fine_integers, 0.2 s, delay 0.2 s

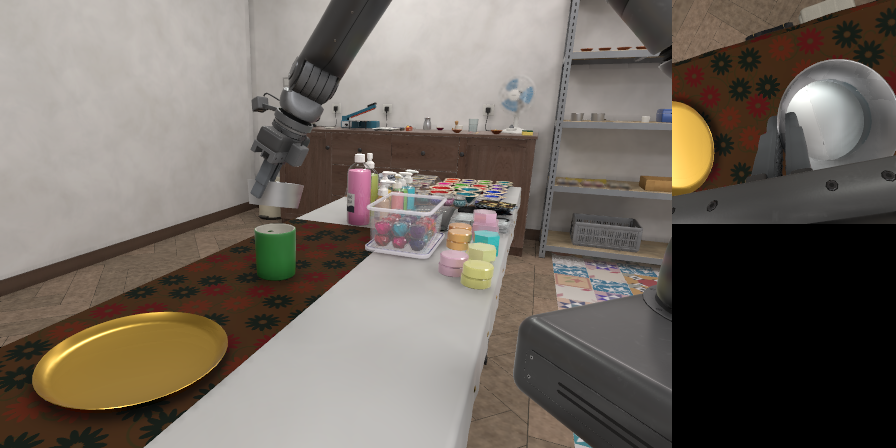R 616 388 875, 28 38 -88, 73 -68 -7, 6. Camera -191 545 1025, 90 -34 -26, -35 -93 1
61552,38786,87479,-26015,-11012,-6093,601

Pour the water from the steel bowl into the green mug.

56150,42671,87503,-25169,-10122,-5097,0
